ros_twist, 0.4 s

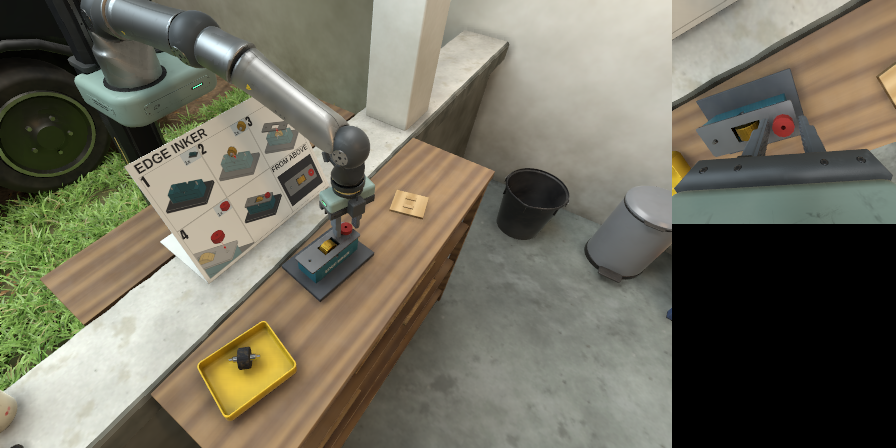R 760 4 81, 0 0 -100, 36 93 0, 40. Base. Camera 1079 -460 732, -40 53 -75, 80 60 0

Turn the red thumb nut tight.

twist: {linear: {x: 0.000, y: 0.000, z: -0.001}, angular: {x: 0.00, y: 0.00, z: 0.06}}
gripper: {position: 0.040}
cmd_vel: {linear: {x: 0.000, y: 0.000}, angular: {z: 0.000}}
